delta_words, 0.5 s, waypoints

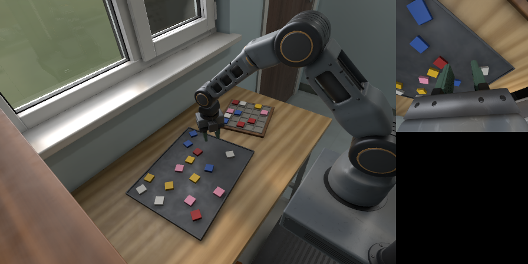R -5 609 650, 0 100 0, 97 0 24, 37. Base. Camera 689, -6 67 74, 100 9 0

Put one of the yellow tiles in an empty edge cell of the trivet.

R left 64 down 21 near 145 ccw 36 B500500500
